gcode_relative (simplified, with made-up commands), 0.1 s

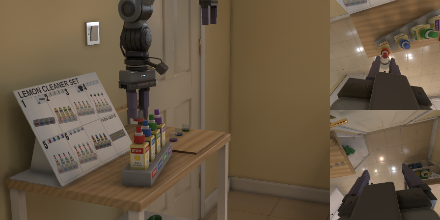R 348 -394 410, 0 0 -100, 0 -100 0, 94. L 184 616 202, 0 0 -100, -40 -92 0, 28. Base. Camera -477 1834 505, 42 -88 -21, -90 -43 -1

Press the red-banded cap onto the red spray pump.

T2 G91 G1 X0.2 Y0.1 Z-7.2 A0.0 B0.0 C0.0 S18.8
